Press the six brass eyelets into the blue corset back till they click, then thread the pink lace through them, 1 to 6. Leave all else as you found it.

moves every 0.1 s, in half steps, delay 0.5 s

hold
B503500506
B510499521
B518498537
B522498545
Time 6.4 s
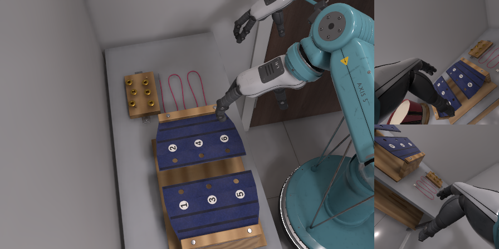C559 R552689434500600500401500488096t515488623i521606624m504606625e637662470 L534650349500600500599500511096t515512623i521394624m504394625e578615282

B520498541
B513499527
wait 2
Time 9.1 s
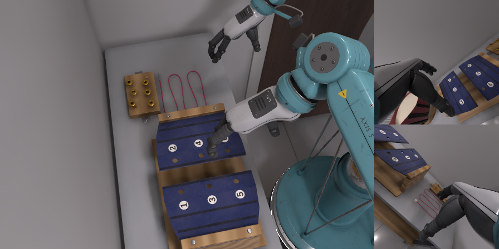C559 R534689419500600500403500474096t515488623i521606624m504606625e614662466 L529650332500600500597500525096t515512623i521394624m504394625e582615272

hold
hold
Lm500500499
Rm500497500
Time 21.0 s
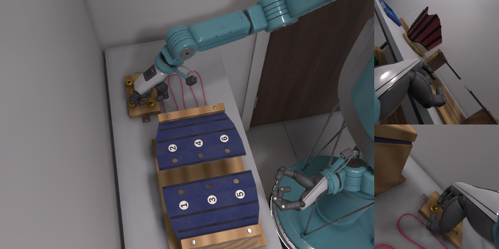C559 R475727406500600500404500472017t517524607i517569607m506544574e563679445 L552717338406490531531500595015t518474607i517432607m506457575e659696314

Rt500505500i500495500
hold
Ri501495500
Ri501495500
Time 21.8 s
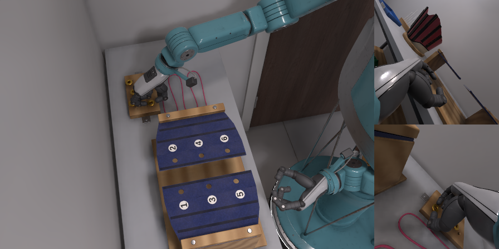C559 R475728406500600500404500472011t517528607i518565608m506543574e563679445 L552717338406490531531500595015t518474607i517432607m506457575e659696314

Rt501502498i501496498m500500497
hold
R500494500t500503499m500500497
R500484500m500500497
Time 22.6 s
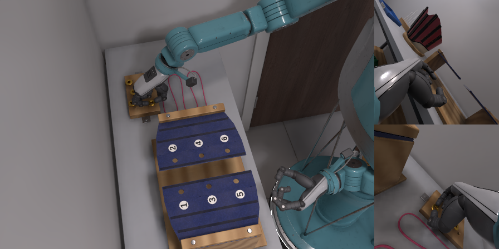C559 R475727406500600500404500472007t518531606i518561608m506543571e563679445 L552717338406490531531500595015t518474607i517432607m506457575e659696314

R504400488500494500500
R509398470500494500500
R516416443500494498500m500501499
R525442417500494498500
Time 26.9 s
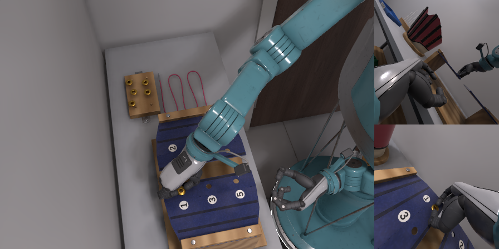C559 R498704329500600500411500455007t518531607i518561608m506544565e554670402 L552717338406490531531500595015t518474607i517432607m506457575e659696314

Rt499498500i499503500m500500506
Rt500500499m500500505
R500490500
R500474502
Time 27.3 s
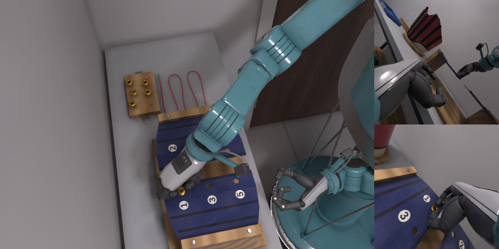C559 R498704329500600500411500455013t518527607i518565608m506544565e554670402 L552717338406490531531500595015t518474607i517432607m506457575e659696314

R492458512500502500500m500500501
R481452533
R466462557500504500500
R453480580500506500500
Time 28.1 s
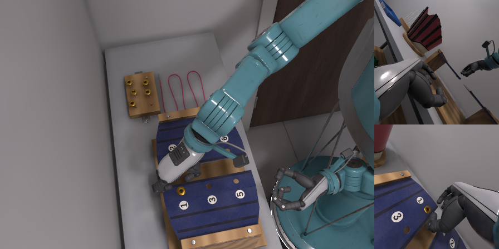C559 R496696332500600500410500456017t517524606i517569608m506544574e552669404 L552717338406489531531500595015t518474607i517432607m506457575e659696314

R445502594500506500500
R447506596500506500500
R449514596500506500500
R453524596500506500500
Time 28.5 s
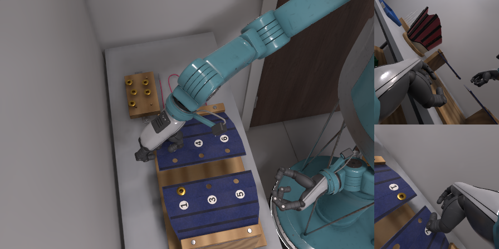C559 R484694352500600500408500460017t517524606i517569608m506544574e548668419 L552717338406490531531500595015t518474607i517432607m506457575e659696314

R457532594500508500500
R463542593500508500500
R469550589502506500500
R475558581502506500500
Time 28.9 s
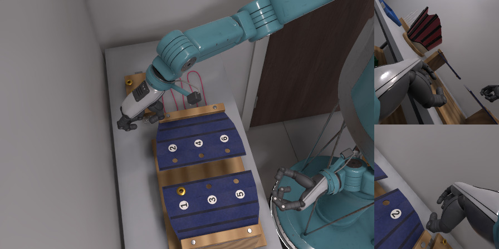C559 R473695372500600500407500464017t517524606i517569608m506544574e547666429 L552717338406490531531500595015t518474607i517432607m506457575e659696314

R482556569
R488548552500504502500
R493532534
R496516514
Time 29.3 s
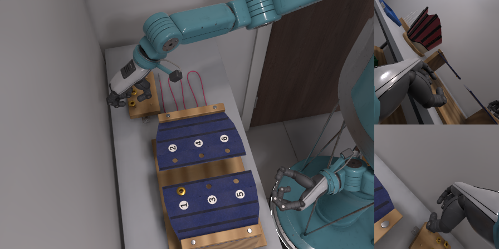C559 R465702392501600500405500469017t517524606i517569608m506544574e548667438 L552717338406490531531500595015t518474607i517432607m506457575e659696314

hold
hold
hold
R500520500
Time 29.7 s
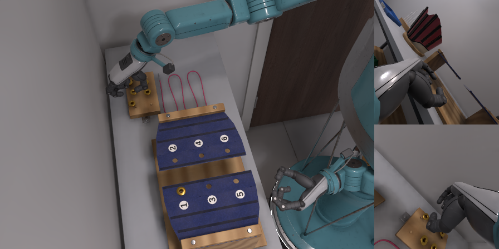C559 R461712404501600500404501471017t517524606i517569608m506544574e550668441 L552717338406490531531500595015t518474607i517432607m506457575e659696314

R500540500
R500550500
R498544500
R500536500
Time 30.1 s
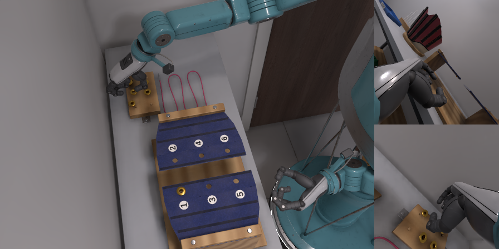C559 R461714406500600500404500472017t517524606i517569608m506544574e550668441 L552717338406490531531500595015t518474607i517432607m506457575e659696314

R500528500
R500520500
R500514500
R500508500
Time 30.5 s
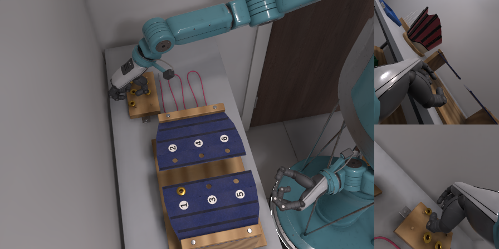C559 R461722406500600500404500472017t517524606i517569608m506544574e551670439 L552717338406490531531500595015t518474607i517432607m506457575e659696314

hold
hold
hold
Rt501505500i501495500
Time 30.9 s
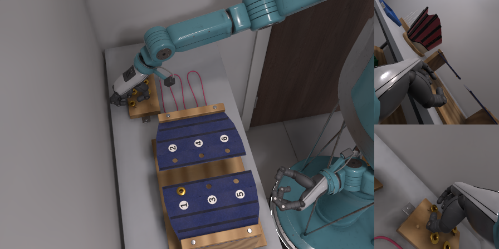C559 R461727406500600500404500472017t517524606i517569608m506544574e551670437 L552717338406490531531500595015t518474607i517432607m506457575e659696314

hold
Ri501495500
Rt500502500i500495500
Ri500495500
Rt500502500i500495500
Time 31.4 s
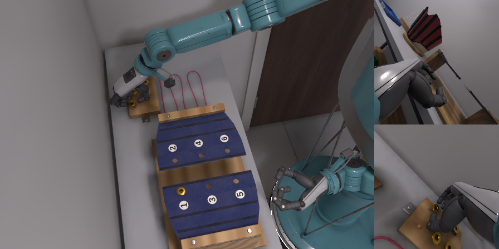C559 R461728406500600500404500472016t517525606i517568608m506544574e551670437 L552717338406490531531500595015t518474607i517432607m506457575e659696314

Rt500499499i500499499
Rt500501499i500498498m500500498
R500494500t500502499m500500497
R500484500t500504499i500497499m500500497
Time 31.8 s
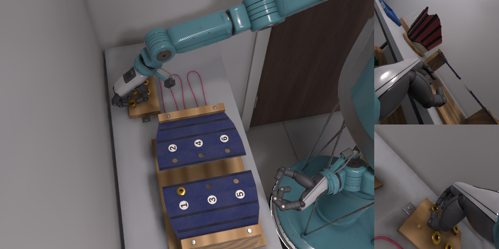C559 R461728406500600500404500472009t518529606i518562608m506544574e551670437 L552717338406490531531500595015t518474607i517432607m506457575e659696314

R500468500m500500497
R500454500i500496499m500500497
R500436500i501495499m500500497
R500416500m500500497
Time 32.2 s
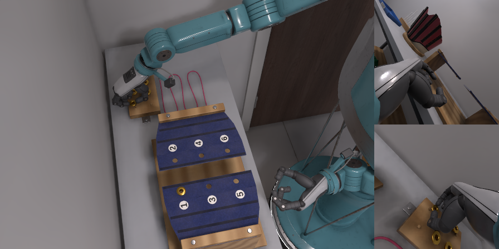C559 R461727406500600500404500472008t518530606i518561607m506544572e551670437 L552717338406490531531500595015t518474607i517432607m506457575e659696314

R506404490500498498500m500500497e487474522
R513400476
R526414453500496500500m500501498
R542436430
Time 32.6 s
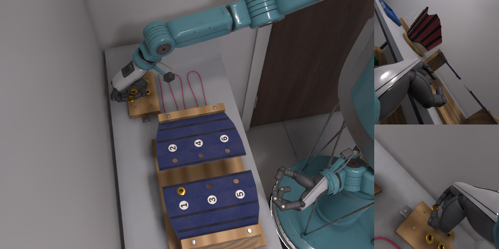C559 R461718406500600500404500472007t518531607i518561608m506544569e551669440 L552717338406490531531500595015t518474607i517432607m506457575e659696314

R553464414
R555486406500498498500
R555496402
R557498402
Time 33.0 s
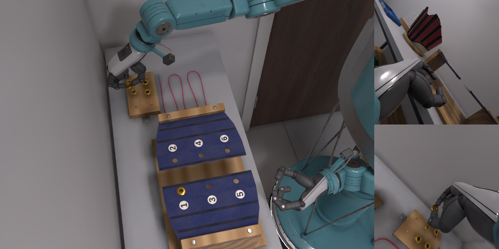C559 R463698401500600500404500471007t518531607i518561609m506544565e548665443 L552717338406490531531500595015t518474607i517432607m506457575e659696314

R557498402500498500500
R557500402
R557502406500498498500
R555506410500498498500
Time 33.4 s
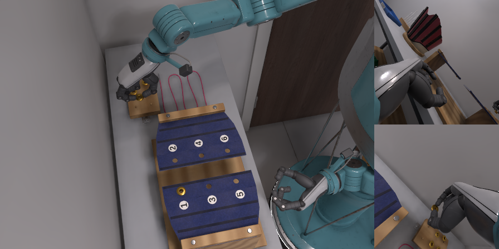C559 R473694384500600500405500469007t518531607i518561609m506545565e549667438 L552717338406490531531500595015t518474607i517432607m506457575e659696314

R545514422500498500500
R532524443
R519530465
R509530484
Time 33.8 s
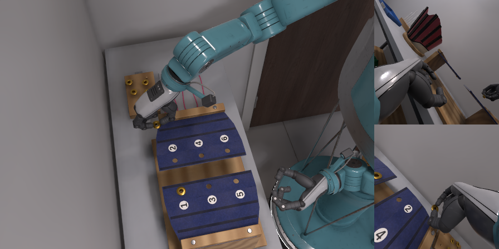C559 R486694361500600500405500468007t518531607i518561609m506545565e550671424 L552717338406490531531500595015t518474607i517432607m506457575e659696314

R504524496
hold
hold
hold
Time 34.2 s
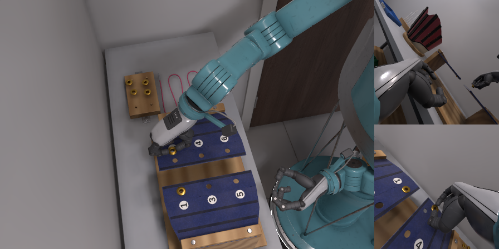C559 R494698349500600501405500468007t518531607i518561609m506545565e553673416 L552717338406490531531500595015t518474607i517432607m506457575e659696314

R498502500
R498506500
R500508500
R500508500
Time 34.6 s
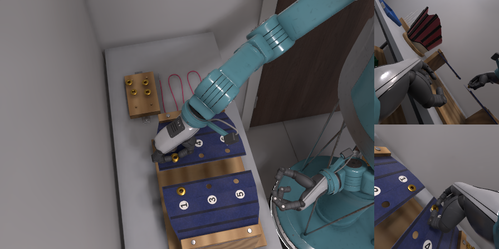C559 R494701348500600500405500468007t518531607i518561609m506545565e554674416 L552717338406490531531500595015t518474607i517432607m506457575e659696314

R500510502
R500510500
R500508500
R500504500
hold
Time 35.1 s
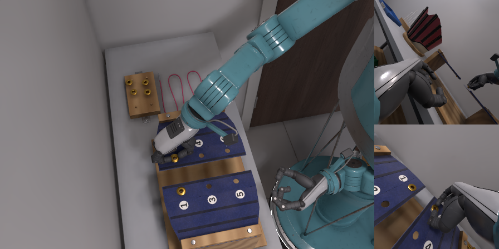C559 R494702348500600500405500467007t518531607i518561609m506545565e554674416 L552717338406490531531500595015t518474607i517432607m506457575e659696314

R500502500
hold
hold
Rt500501499i500498499
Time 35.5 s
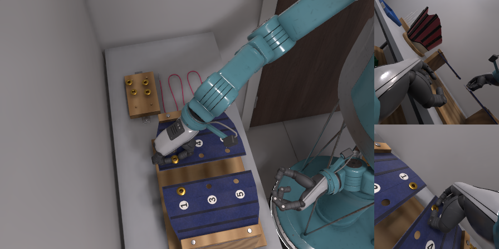C559 R494704348500600500405500468007t518531607i518561609m506545565e554675416 L552717338406490531531500595015t518474607i517432607m506457575e659696314

Rt500500501i500499500
Rt500499500i500501500
Rt500498500i500502500
Rt500497501i500503500
Rt500496500i500503500
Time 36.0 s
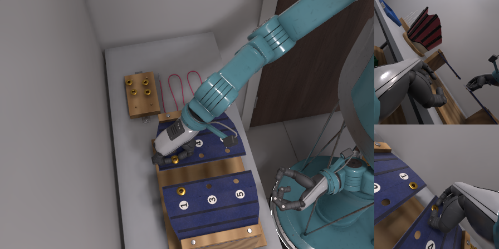C559 R494704348500600500405500467007t518531607i518561609m506545565e554675416 L552717338406490531531500595015t518474607i517432607m506457575e659696314

Rt499494500i499509499m500499504
Rt499496500m500500506
Rt499498499i499505499m500499507
Ri499500500m500500505
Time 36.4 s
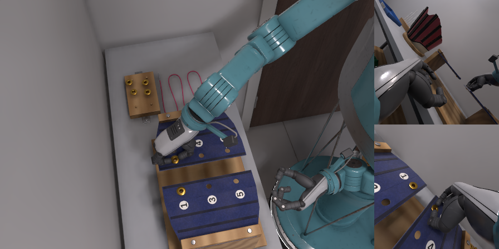C559 R494704348500600500405500467009t518530607i518562609m506545565e554675416 L552717338406490531531500595015t518474607i517432607m506457575e659696314

R500488500i500499500
R500472502i500499500m500500502
R492456514e484482513
R481452539
